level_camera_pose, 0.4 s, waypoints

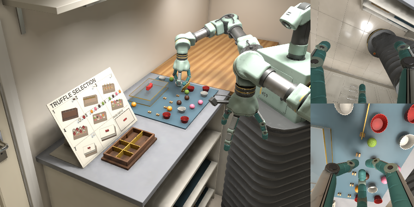R 140 846 1686, 0 100 0, 69 0 -73, 18, tips 0 -17 147, 14 8 146, -15 8 147. L 265 627 891, 0 100 0, -40 0 92, 142, tips 0 82 147, 71 -41 147, -71 -41 147. Base. Camera 1786, 0 50 87, 100 0 0
R535711671500600500569500427018t500500500i500500500m500500500 L566657473500600500460500592142t500500500i500500500m500500500 B500500500

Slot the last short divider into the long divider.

R549715700500600500587500450017
